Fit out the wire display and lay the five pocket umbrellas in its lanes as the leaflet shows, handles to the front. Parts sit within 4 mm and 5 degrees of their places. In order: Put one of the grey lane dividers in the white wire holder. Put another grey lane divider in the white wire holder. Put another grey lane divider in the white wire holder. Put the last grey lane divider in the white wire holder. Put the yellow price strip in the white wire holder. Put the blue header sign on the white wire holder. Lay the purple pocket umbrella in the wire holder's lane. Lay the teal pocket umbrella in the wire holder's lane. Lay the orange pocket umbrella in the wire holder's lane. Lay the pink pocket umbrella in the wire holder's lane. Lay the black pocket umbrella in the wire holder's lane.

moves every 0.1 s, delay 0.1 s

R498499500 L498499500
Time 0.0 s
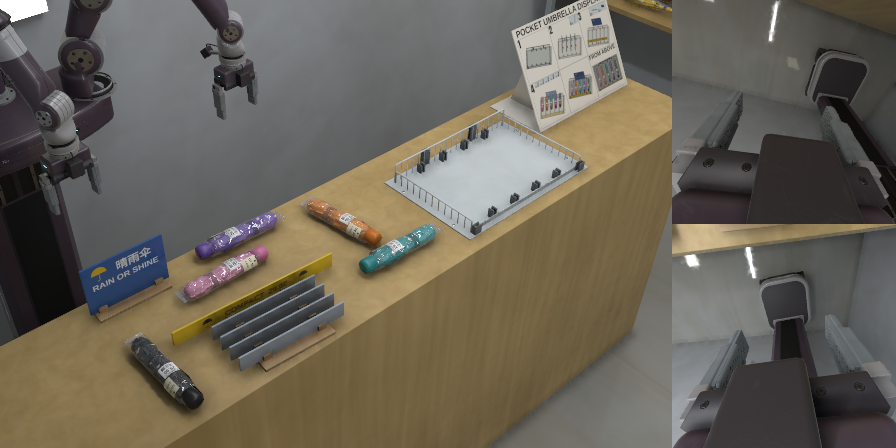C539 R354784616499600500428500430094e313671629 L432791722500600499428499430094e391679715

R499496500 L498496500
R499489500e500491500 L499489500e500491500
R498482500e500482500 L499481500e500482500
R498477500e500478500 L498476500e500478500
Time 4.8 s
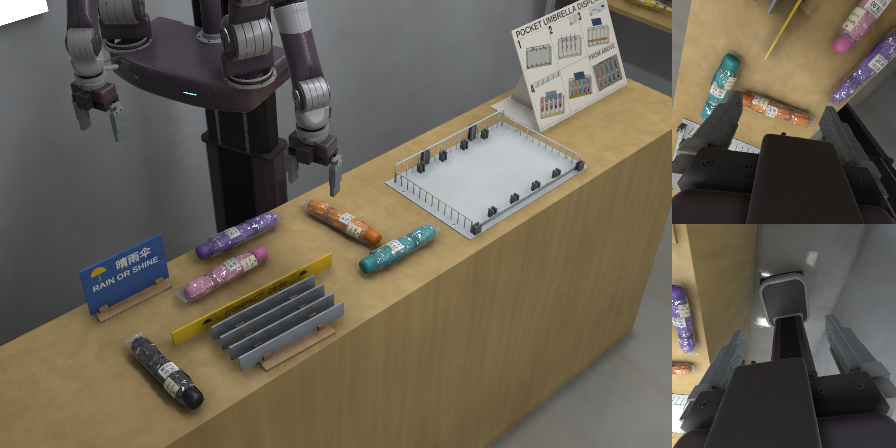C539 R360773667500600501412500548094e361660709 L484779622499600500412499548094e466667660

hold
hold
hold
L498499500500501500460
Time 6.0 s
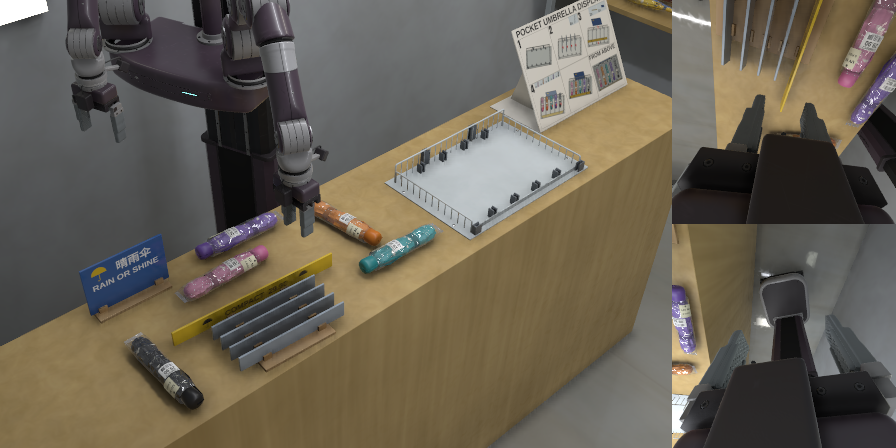C539 R361773666500600501412499548094e361660708 L475787593500600501434499575044e462680642

L495503488
hold
hold
hold
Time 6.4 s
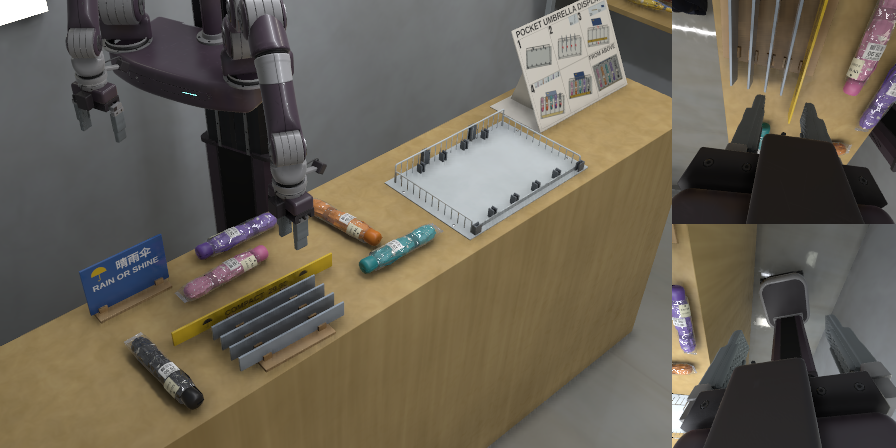C539 R361773666500600501412499548094e361659709 L474789588500600501438499579044e461685638

hold
hold
L500498502
hold
hold
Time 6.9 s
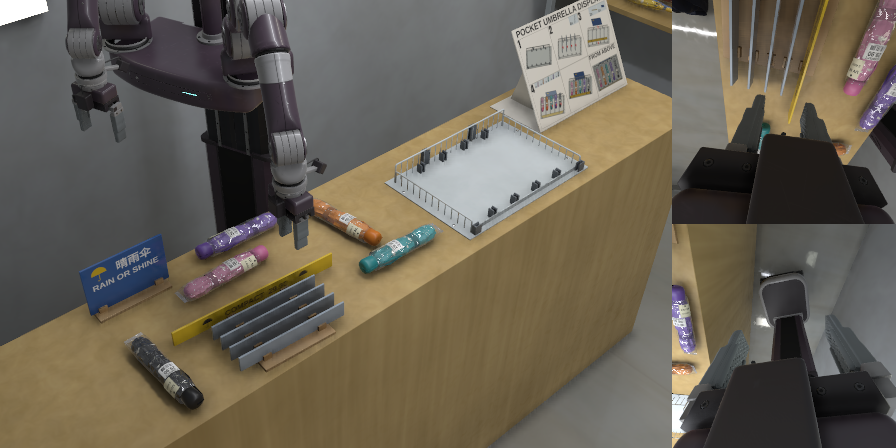C539 R361773666500600501412499548094e361660709 L474789588500600500438500579044e461685638

L499498502
hold
hold
L493507497500501500480
L485516491
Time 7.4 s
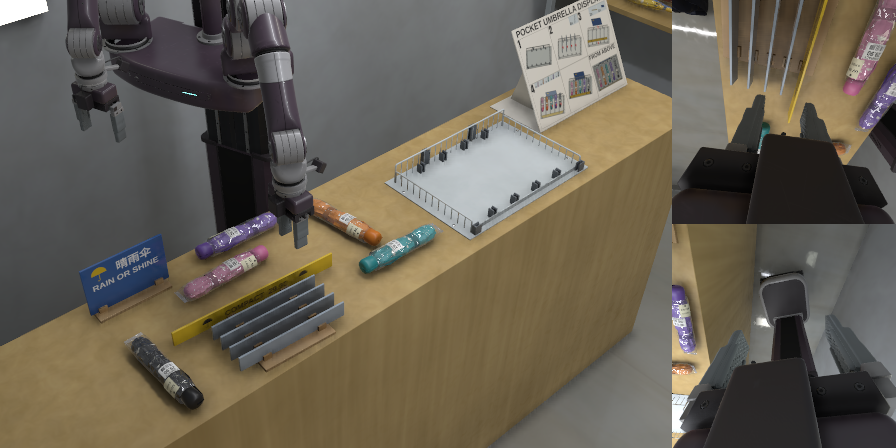C539 R361773666500600501412499548094e361660709 L473789588500600500438500579043e461685638

L477525486499501500500
L472530483499502500500
L472533484
L475534486499501500500
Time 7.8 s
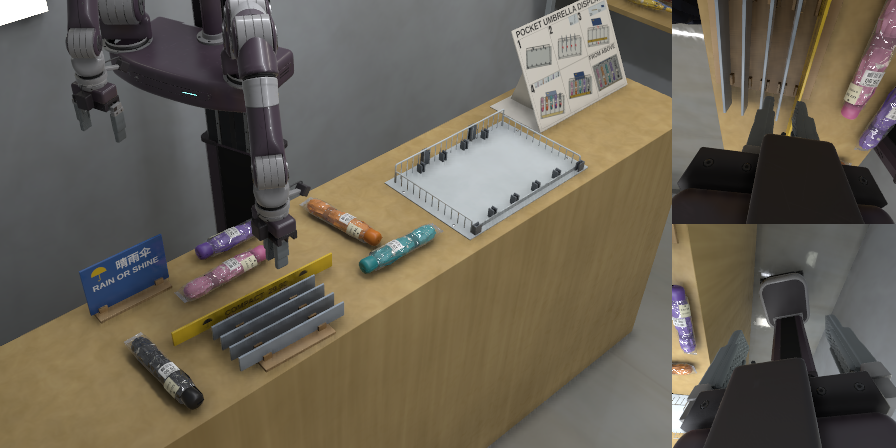C539 R361773666500600501412499548094e361660709 L463801581500600501440499580024e456694632

L483532491
L489530495
L494529498
L497529500
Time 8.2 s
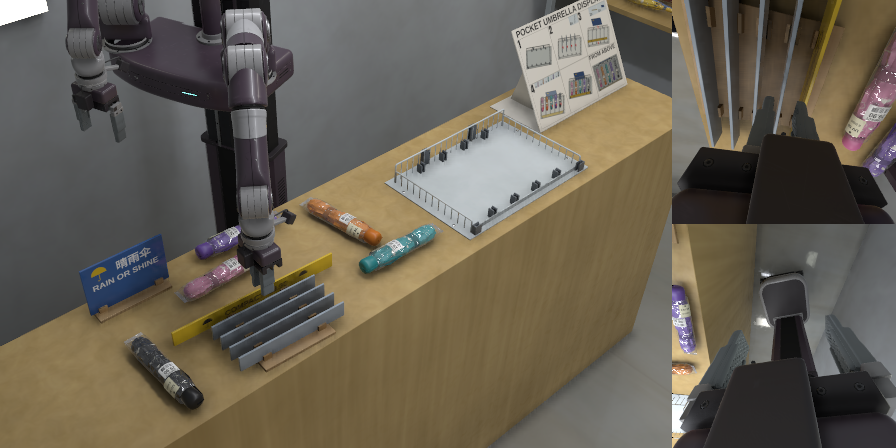C539 R361773666500600501412500548094e362659709 L457815577500600501441500580024e452707627

L499526501
L500521501
L500513501
L500505502
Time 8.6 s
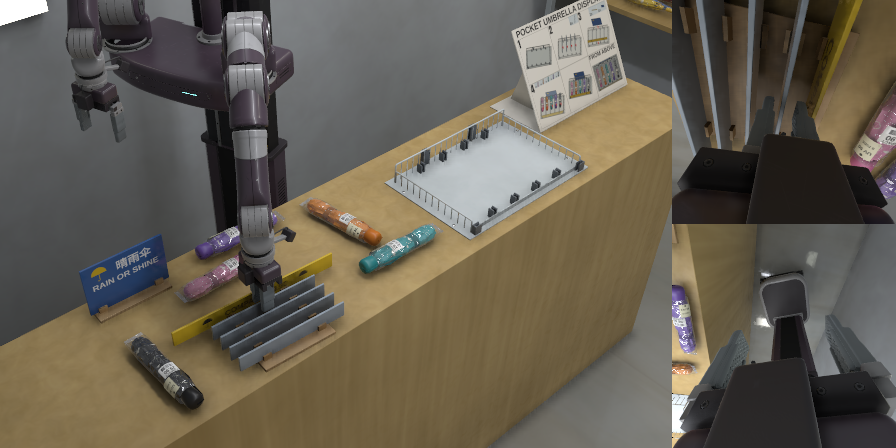C539 R361773666500600501412499548094e361659709 L456826577500600500440500580024e452717625

hold
hold
L499499501
L499499501500500500476
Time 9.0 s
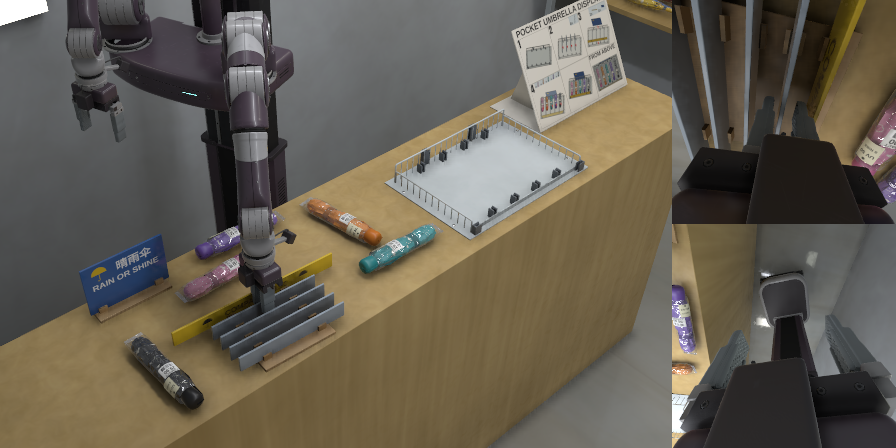C539 R361773666500600501412499548094e361659709 L456827577500600500440500580024e452718625

hold
L500499501
hold
hold
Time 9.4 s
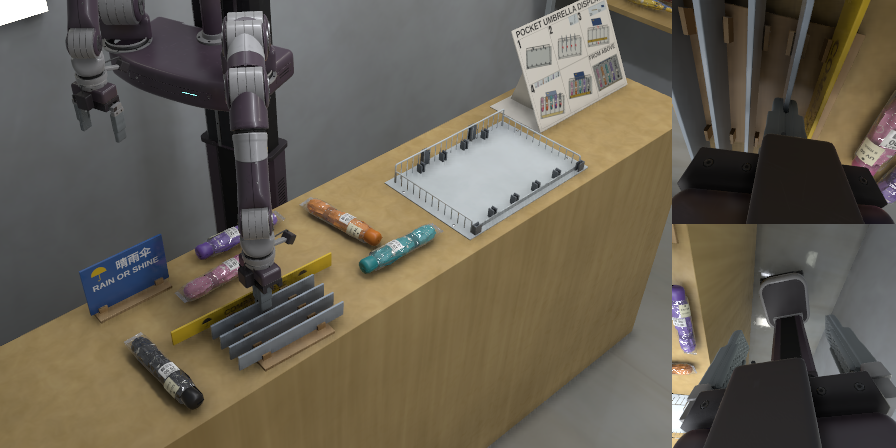C539 R361773666500600501412499548094e361659709 L456827577500600500440500580004e452719625

hold
hold
hold
L500487502
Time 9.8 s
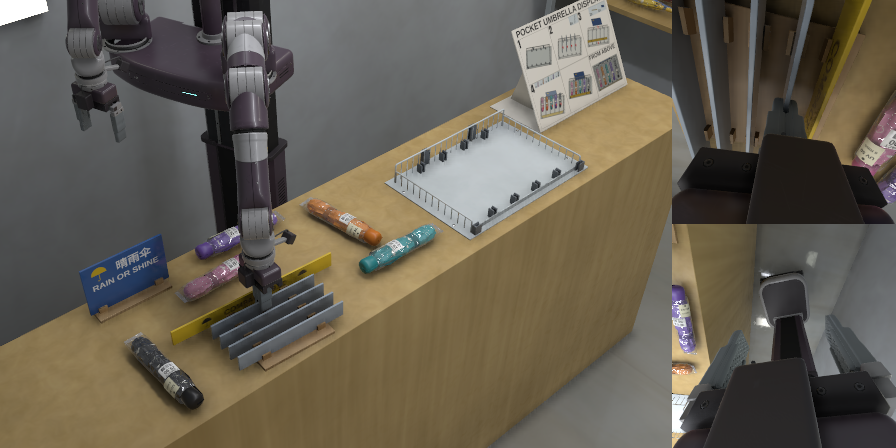C539 R361773666500600501412499548094e361659709 L456827577500600500440500580004e452719625

L500473502
L500460502
L502454505500499500500
L510457515500495500500
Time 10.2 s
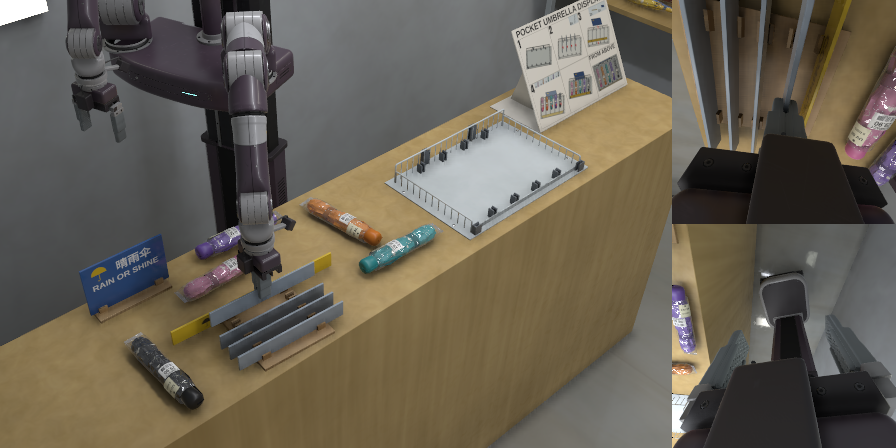C539 R361773666500600501412499548094e361659709 L457815577500600499440501580004e452710626

L520466526501491500500
L530478537501487500500
L537489545501484500500
L540494549501483500500
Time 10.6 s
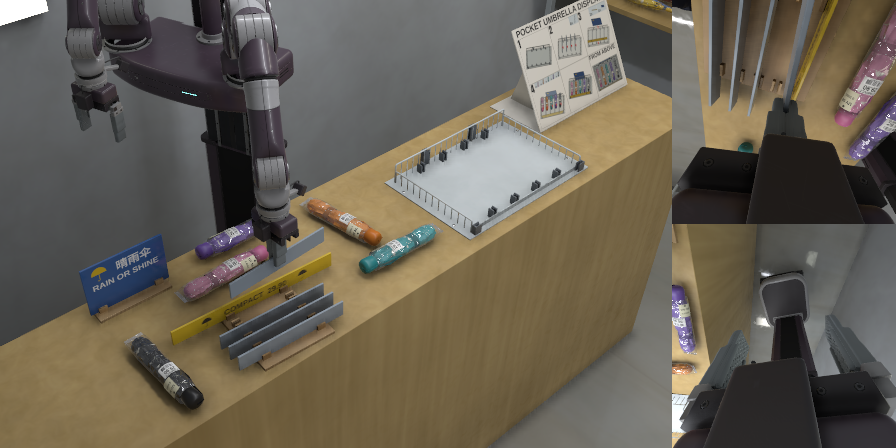C539 R361773666500600501412499548094e362659709 L467803589500600499429501570004e457694633

L541495550501482500500
L541495551501481500500
L541495551501481499500
L541495551501482499500
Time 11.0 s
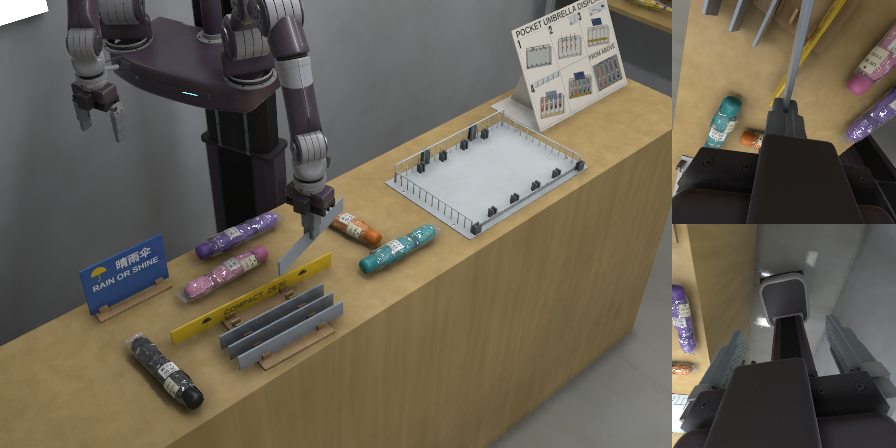C539 R361773666500600501412499548094e361660709 L485801610500600499412500548004e469686643

L541495551501482500500
L542495552501481500500
L542495551501481499500
L542495552501482499500
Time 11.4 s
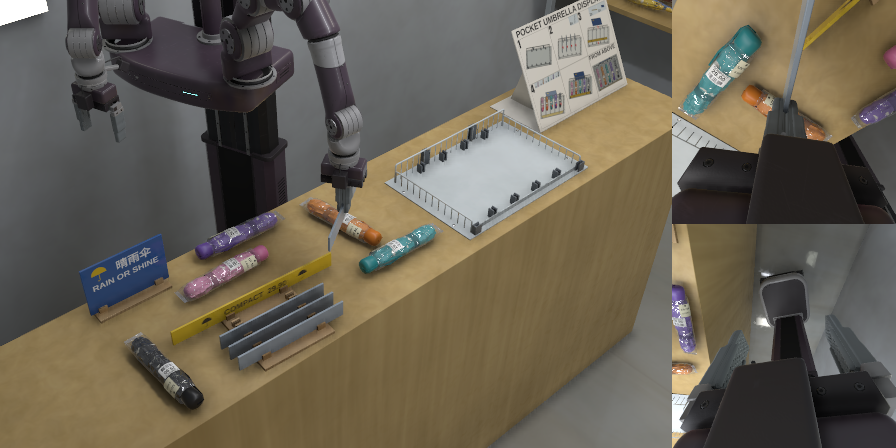C539 R361773666500600501412500548094e361660708 L503799630500600499403500523004e481681655

L541495552501482499500
L541495551501481499500
L541495551501481500500
L541495551501482500500
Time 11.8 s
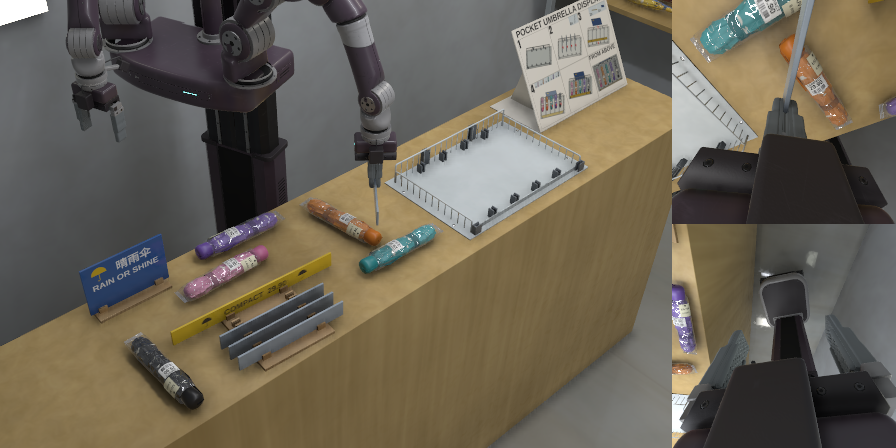C539 R361773667500600501412500548094e361660708 L521798651500600499400500496004e492679668

L542495551501482499500
L542496551501481499500
L541496552501481499500
L541495551501481499500
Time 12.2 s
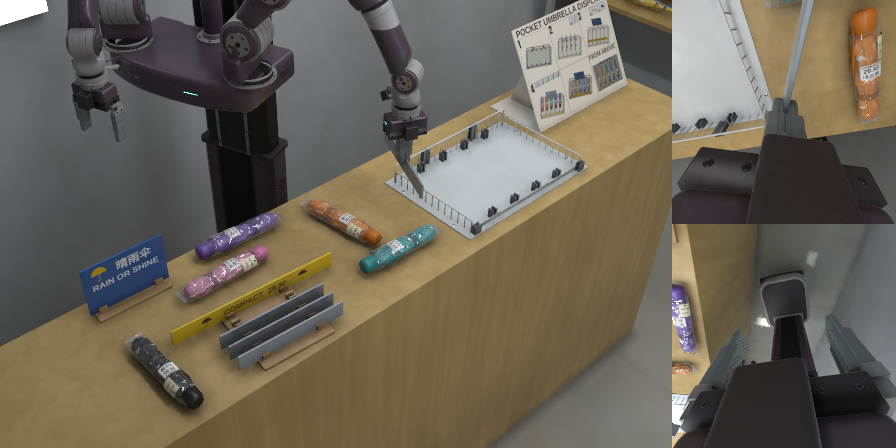C539 R361773667500600501412500548094e361660708 L540796672500600499405499468004e502681682

L540495550501482499500
L538495547501483499500
L535496543501484499500
L526497533501488499500
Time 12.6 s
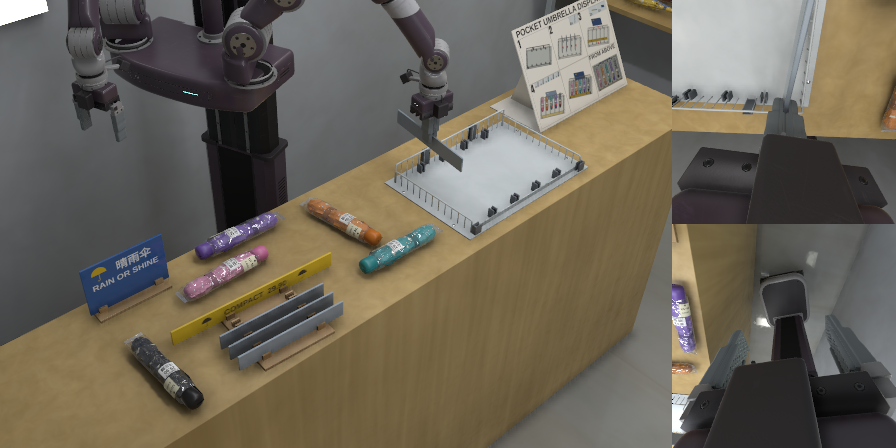C539 R361772667500600501412500548094e361660708 L557795692500600499416500445004e509686695

L517497523501492500500
L509498512501495500500
hold
L499498500500500499500
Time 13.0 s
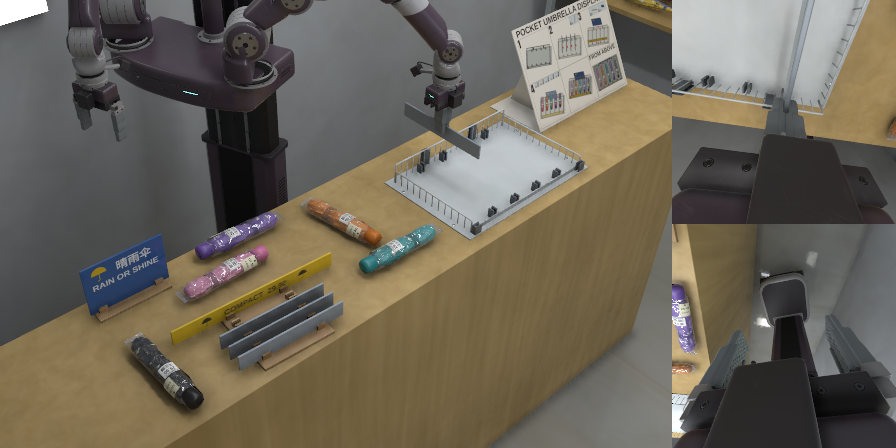C539 R361772667500600501412500548094e361660708 L564794700499600500423500436004e513690701

hold
hold
hold
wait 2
L498499499
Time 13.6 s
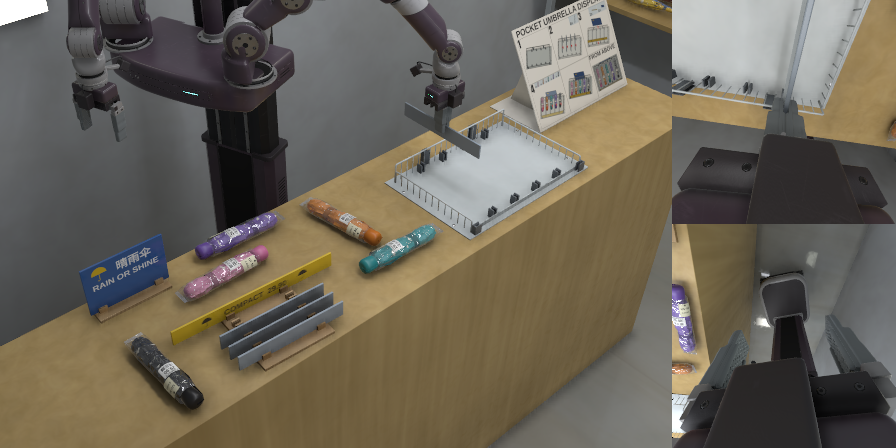C539 R361772667500600501412499548094e361660708 L564794700500600500423500437004e513690701

hold
hold
hold
L506504490
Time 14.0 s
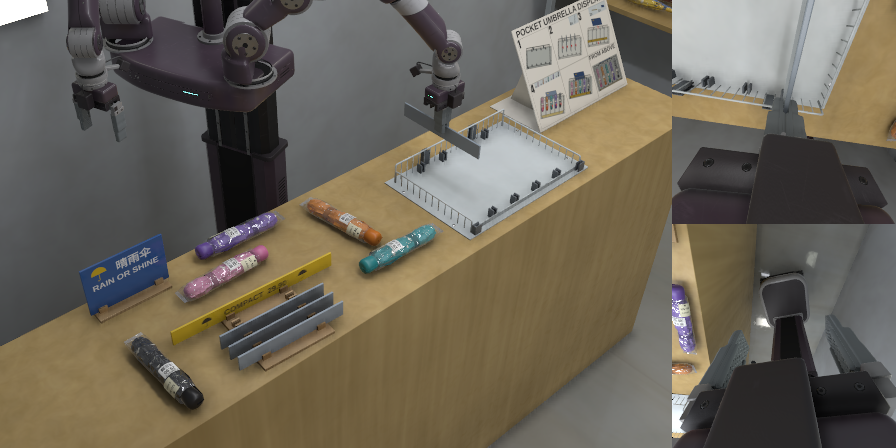C539 R361772667500600501412499548094e361660708 L564794700500600500423500437004e513690701

L514509478
L520515469
L523520465
L518525472
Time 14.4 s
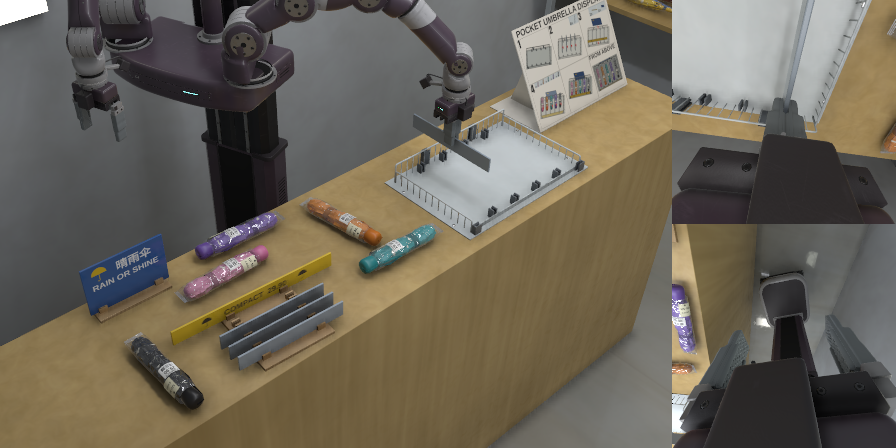C539 R361772667500600501412500548094e361660708 L571799690499600500423500437004e516697696

L510530483
L503532493
L499531499
L497527502
